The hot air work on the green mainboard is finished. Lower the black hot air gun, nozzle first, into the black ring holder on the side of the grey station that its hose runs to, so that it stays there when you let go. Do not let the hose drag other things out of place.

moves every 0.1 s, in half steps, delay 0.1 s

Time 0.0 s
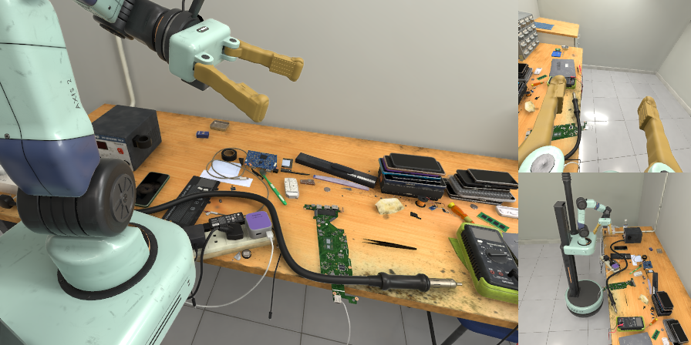C538 R510534334589525462459506409100e457500310

hold
R504502499504500499500
R508506500508502500500
R515514502516504500500
R521520503526506497500
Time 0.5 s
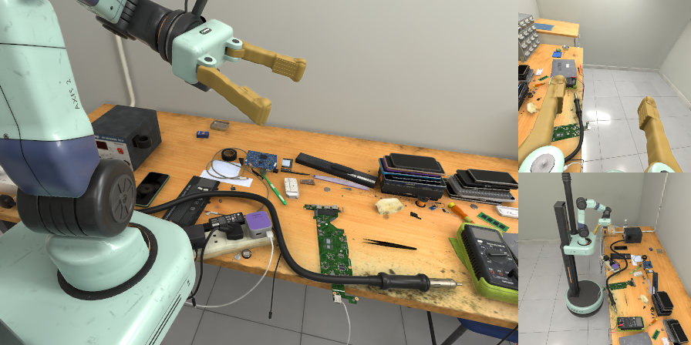C538 R512536334588527462458512410100e457500310

R528526503534508497500
R530528502536508497500
R530528502538508496500
R530528502539510498500
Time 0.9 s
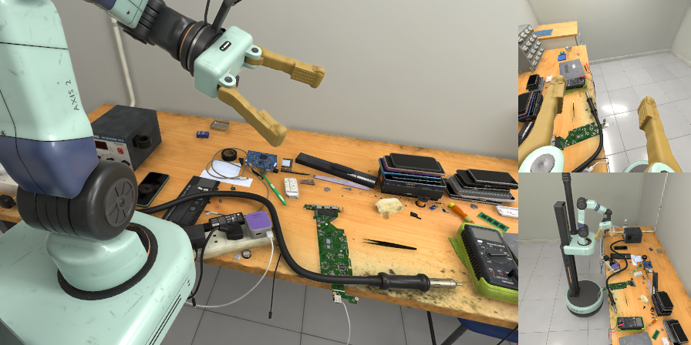C538 R518541335587534465453536419100e457500310

R530528502537510498500
R530530502537510498500
R527530501537512498500
R527530501537512500500
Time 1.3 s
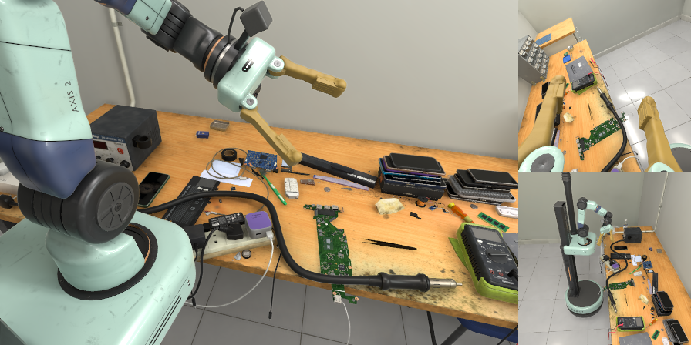C538 R525548335584543467447556436100e458500312

R530530502537512500500
R529528501537514500500
R527528501535516501500
R527530501535516501500
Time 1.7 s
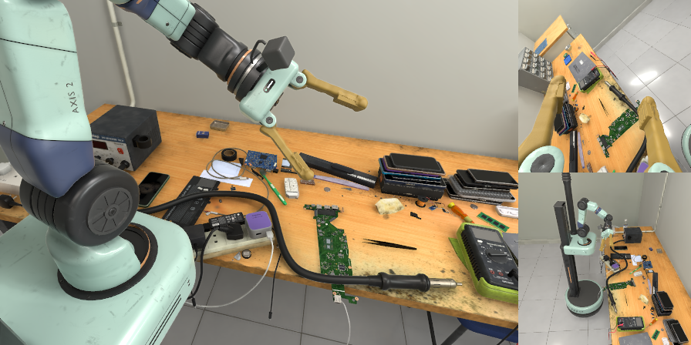C538 R531554335581551471441570460100e460500314

R527532501536516503500
R527532501534518503500
R527530501534518503500
R527532499534518503500
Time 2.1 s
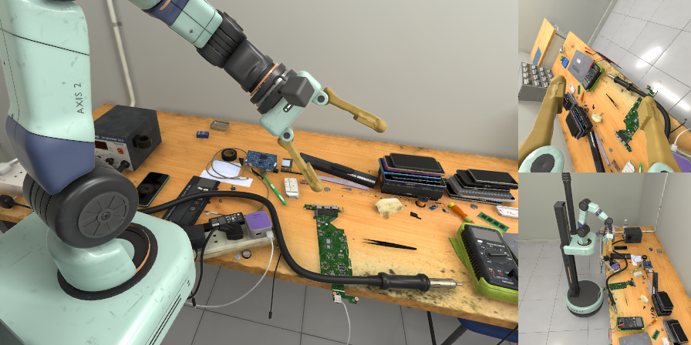C538 R537561335576560475436576487100e463501316

R527532499532520504500
R527534499532520504500
R529534501532520504500
R527534499533522506500
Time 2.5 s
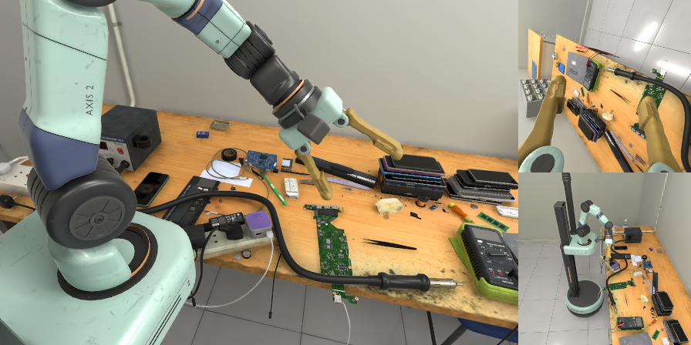C538 R543568335571568479434574515100e468502319

R527534499531522506500
R527536499531522506500
R527538499530522504500
R529538499528524505500
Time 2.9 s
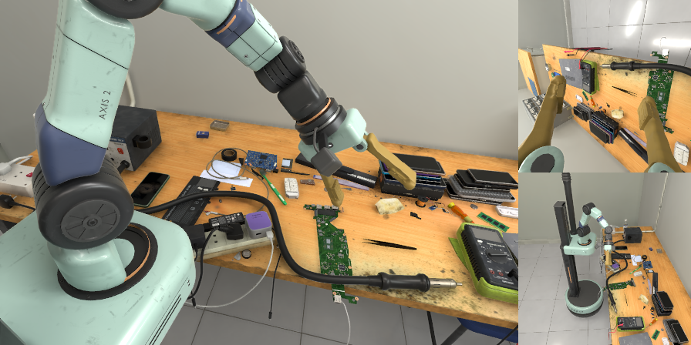C538 R549576335564575484436564543100e475505321

R527538499529524507500
R527540499529526507460
R526540497528526505460
R526542497526526505460
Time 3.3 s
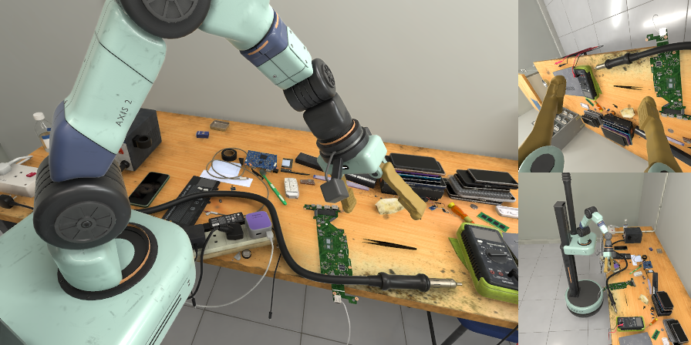C538 R555585335558581489444549567100e483509322

R526544497526526505500
R526546497526526505500
R524546498526528505461
R524546498526528505500
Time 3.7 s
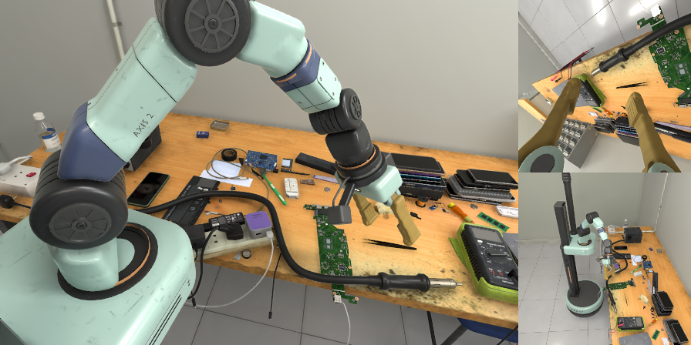C538 R560595334552585494458532585051e491515323

R524548498524528506500
R522548496524530506500
R522550496524530506500
R521550494524530504500
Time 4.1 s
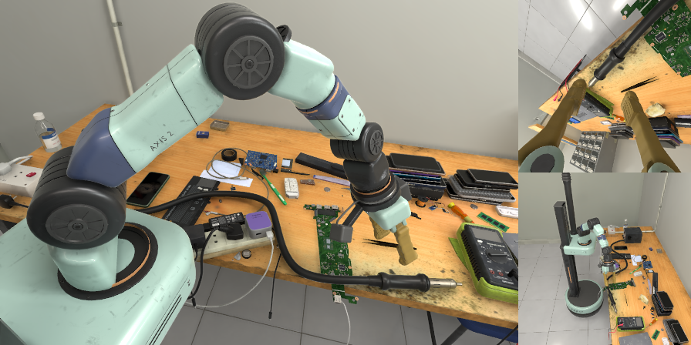C538 R565606333547588499477514596051e499522322

R522550496523528502500
R519548495521528503500
R515540496518524504500
R510528497513516503500
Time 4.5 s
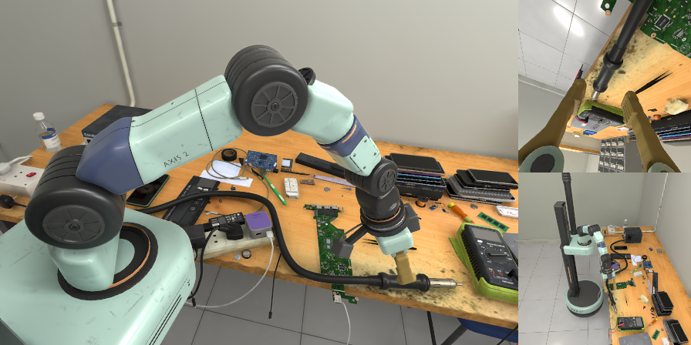C538 R570616332545589503497498600051e505531321

R504514499506508500500
hold
R500500500
hold
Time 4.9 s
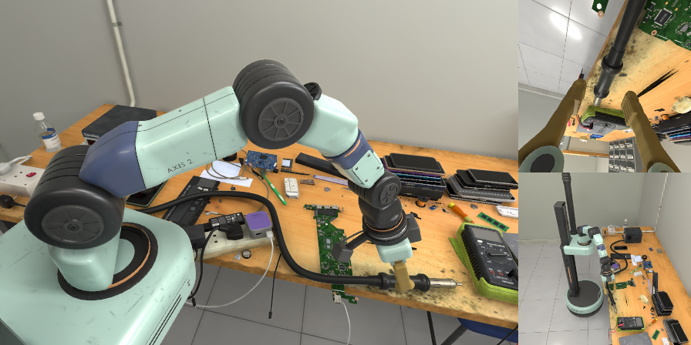C538 R570618332545589504501495600051e505532321

R500500500500500500494
R504508501
R511520503
R518536504
R524548504
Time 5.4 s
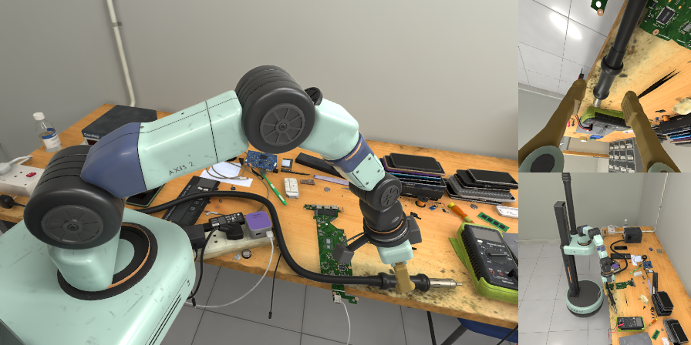C538 R572621333545589504501495600051e507537321

R526548503
R521540503
R513528501
R508516500
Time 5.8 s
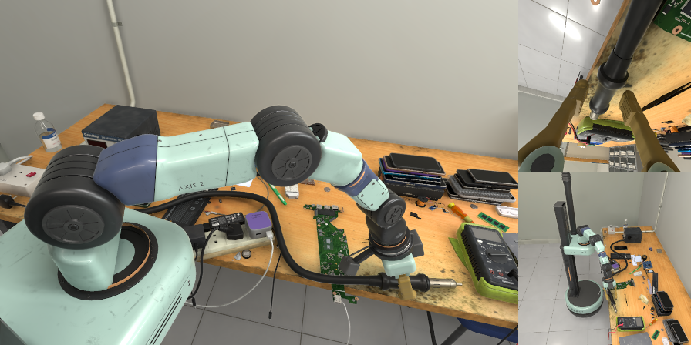C538 R576630333545589504501495600045e510548322

R504508501
hold
hold
R500500500502502499460
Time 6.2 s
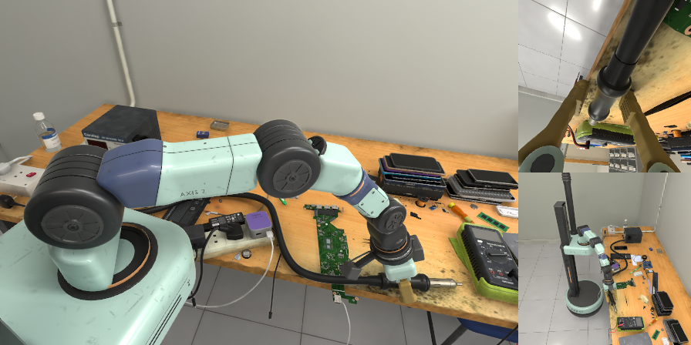C538 R577632334545589504501495600045e510550322

R502500499502502499460
R500500500500500500460
R500500500
hold
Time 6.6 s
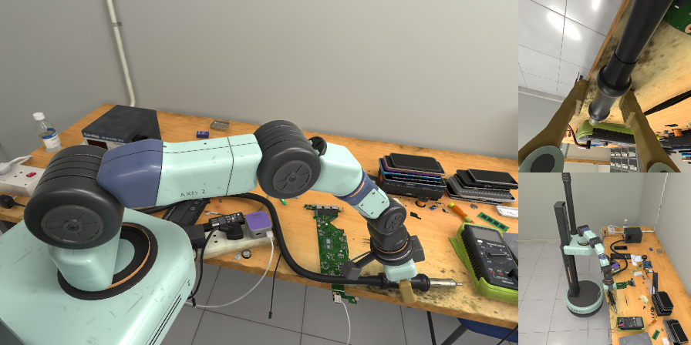C538 R577632334545589504501495600045e510550321

R500500500500500500461
hold
hold
hold
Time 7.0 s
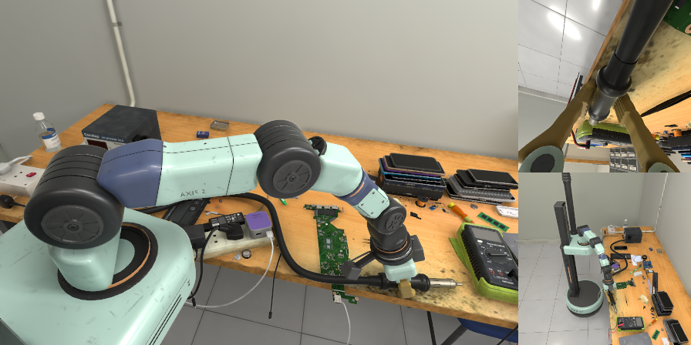C538 R577632334545589504501495600025e510550321

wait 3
R500484500498498501500
R501464502496496501500
R502434506494490502500
R499412513490484503500
